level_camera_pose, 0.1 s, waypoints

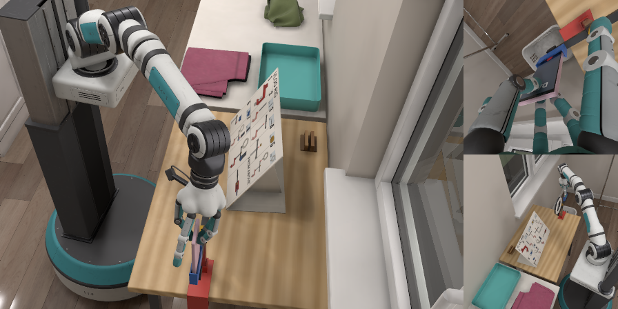R -38 919 621, -9 96 -27, 99 6 -11, 3, tips 0 -11 146, 100 -32 140, 5 7 146, -6 7 146, -89 -29 145. Base. Camera 2045, 3 72 69, 100 -4 0
R491730405491596473599506489003t500500500i500500500m500500500r500500500l500500500 B500500500

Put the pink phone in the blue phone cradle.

R490732405492596473599505489018t500527480m485480482r516478481l499500500
